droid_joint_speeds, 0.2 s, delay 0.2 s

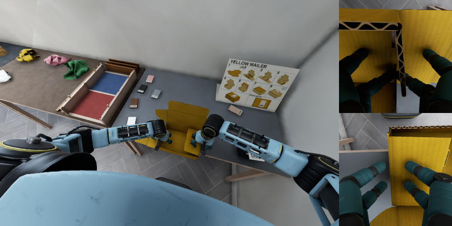R joints 49 32 -85 101 53 -79 -19, 376 -75 902, 0 3 -100, 0 100 3, 28, tips 18 -22 131, 19 22 131, -19 22 131, -19 -22 131. L joints 21 35 -65 97 25 -71 -30, 383 140 821, 19 1 -98, -2 100 0, 82, tips 17 49 132, 19 -49 131, -19 -7 125, -19 7 125. Torso joints 861. Base. Camera 117 19 1548, 52 15 -84, 28 -96 0

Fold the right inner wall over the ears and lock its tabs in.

[0.00, 0.00, 0.00, -0.02, 0.00, 0.01, -0.01, 0.72, 0.000, 0.000, 0.000, 0.000, 0.000, 0.000, 0.000, 0.000, 0.000, 0.000, 0.000, 0.000, 0.00, 0.00, 0.00, 0.00, 0.00, 0.00, 0.00, 0.28, 0.000, 0.000, 0.000, 0.000, 0.000, 0.000, 0.000, 0.000, 0.000, 0.000, 0.000, 0.000, 0.000, 0.000, 0.000, 0.00]
